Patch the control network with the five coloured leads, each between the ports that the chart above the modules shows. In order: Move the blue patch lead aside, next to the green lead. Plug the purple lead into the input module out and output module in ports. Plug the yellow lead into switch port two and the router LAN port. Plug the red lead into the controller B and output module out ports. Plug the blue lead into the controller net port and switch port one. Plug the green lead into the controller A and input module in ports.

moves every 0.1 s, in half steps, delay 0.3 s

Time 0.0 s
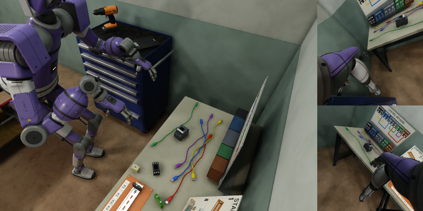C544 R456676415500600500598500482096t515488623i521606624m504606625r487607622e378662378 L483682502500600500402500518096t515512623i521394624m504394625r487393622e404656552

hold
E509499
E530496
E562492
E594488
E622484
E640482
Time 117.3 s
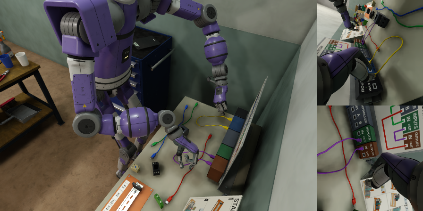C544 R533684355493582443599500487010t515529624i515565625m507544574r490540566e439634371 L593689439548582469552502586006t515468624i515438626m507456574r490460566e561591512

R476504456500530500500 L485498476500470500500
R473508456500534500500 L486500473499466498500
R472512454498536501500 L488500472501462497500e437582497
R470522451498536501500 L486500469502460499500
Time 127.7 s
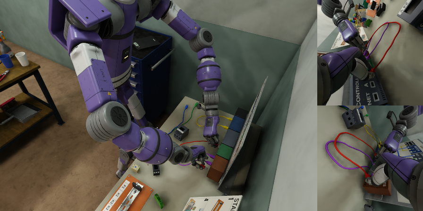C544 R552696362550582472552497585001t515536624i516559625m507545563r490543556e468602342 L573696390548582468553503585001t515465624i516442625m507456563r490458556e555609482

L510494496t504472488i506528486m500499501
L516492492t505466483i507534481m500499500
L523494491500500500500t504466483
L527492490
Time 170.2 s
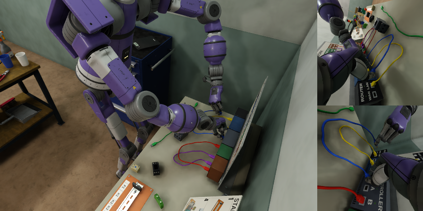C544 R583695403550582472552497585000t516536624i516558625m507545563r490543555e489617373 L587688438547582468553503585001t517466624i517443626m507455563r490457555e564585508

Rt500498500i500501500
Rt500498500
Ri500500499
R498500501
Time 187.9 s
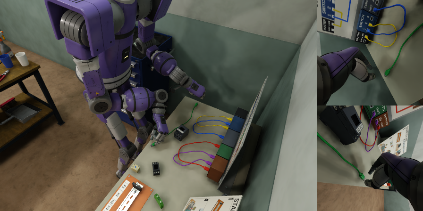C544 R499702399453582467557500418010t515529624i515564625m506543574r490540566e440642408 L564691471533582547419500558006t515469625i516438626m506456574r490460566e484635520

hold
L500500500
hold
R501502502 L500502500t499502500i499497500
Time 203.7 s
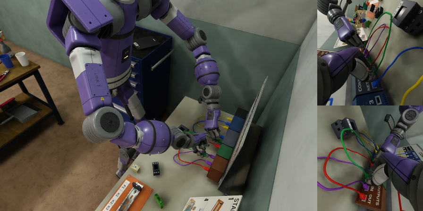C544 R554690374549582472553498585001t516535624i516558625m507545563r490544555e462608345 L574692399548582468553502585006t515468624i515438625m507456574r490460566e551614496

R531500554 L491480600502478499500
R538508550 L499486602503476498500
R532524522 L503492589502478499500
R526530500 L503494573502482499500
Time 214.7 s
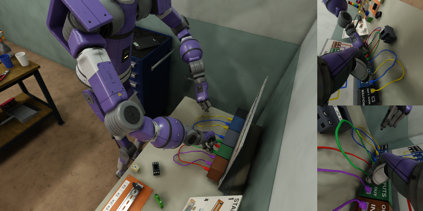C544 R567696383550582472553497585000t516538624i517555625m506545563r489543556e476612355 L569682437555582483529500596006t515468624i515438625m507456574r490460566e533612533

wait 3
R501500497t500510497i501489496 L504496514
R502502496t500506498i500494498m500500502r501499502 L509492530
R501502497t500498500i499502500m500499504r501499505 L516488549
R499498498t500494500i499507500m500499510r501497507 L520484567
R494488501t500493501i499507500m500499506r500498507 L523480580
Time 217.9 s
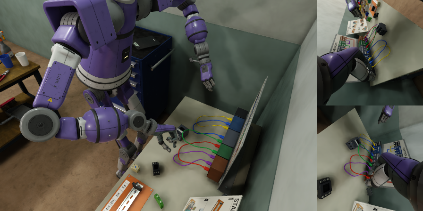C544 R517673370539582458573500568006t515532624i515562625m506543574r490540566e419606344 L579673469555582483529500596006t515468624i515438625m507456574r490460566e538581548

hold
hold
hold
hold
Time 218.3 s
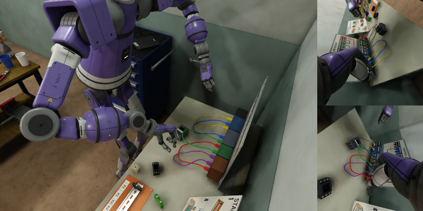C544 R517673370539582458573500568006t515532624i515562625m506543574r490540566e419606344 L579673469555582483529500596006t515468624i515438625m507456574r490460566e538581548

done
